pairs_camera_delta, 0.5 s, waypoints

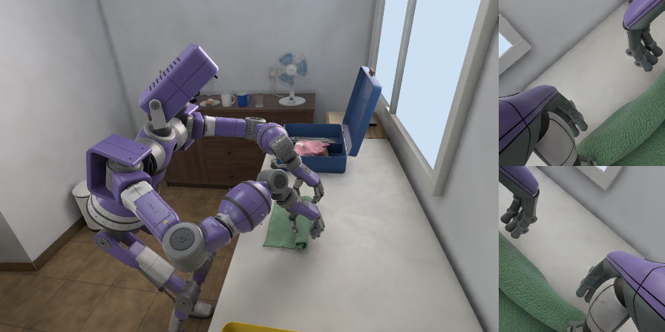R 174 203 912, 3 86 51, 100 0 -5, 35, tips 15 22 124, 21 72 125, 4 72 125, -13 73 122. L 209 123 1050, 4 87 50, -92 -16 35, 35, tips 15 -21 124, 21 -72 125, 4 -72 125, -13 -72 122. Base. Camera 690, -7 -87 -49

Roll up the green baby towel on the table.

R: position x=-3 y=-13 z=-8 rotation rx=-0.1 ry=+0.6 rz=-1.1 grip=-1 thumb thumb_x=+0 thumb_y=+1 thumb_z=+0 index index_x=+0 index_y=-1 index_z=+0 middle middle_x=+0 middle_y=-1 middle_z=+0 ring ring_x=+0 ring_y=-1 ring_z=-1 | L: position x=-2 y=-15 z=-8 rotation rx=-0.2 ry=+0.5 rz=-0.9 grip=-1 thumb thumb_x=+0 thumb_y=-1 thumb_z=+0 index index_x=+0 index_y=+1 index_z=+0 middle middle_x=+0 middle_y=+1 middle_z=+0 ring ring_x=+0 ring_y=+1 ring_z=+0 | base forward=+0 left=+0 turn_left=+0.0
